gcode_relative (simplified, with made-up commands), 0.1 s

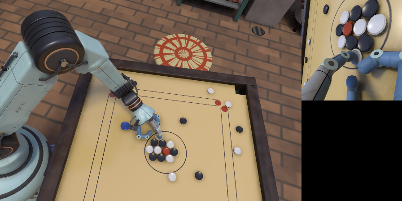R 496 -8 18, 51 -64 -57, -36 44 -82, 10, tips 0 0 147, 17 9 109, -16 10 108. Base. Camera 348 -272 800, 16 47 -87, 98 -18 8

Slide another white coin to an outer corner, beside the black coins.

G91 G1 X0.3 Y-0.3 Z5.2 A0.0 B0.0 C0.0 S11.3
